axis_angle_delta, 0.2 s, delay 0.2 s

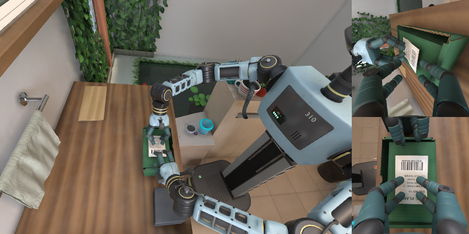R 553 -163 91, 9 43 -90, 98 -18 1, 23, tips 18 -20 132, 19 19 131, -19 20 131, -19 -19 131. L 569 -63 114, 6 -87 -49, 9 49 -86, 34, tips 18 25 131, 19 -25 131, -19 -25 131, -19 25 131. Base. Camera 707 202 743, -33 -56 -76, -94 30 18

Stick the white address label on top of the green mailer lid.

right position: -0.2 0.5 1.0; rotation: -0.94 0.31 -0.13 5.9; gripper: 2.3; index: 0.0 0.0 0.0; middle: 0.0 0.9 0.3; ring: 0.0 0.0 0.0
left position: -1.4 8.7 3.7; rotation: 0.02 0.72 -0.69 0.2; gripper: 3.9; thumb: 0.0 0.2 0.0; index: 0.0 -0.3 0.0; middle: 0.0 -0.3 0.0; ring: 0.0 0.2 0.0
base: 0.0 0.0 0.0
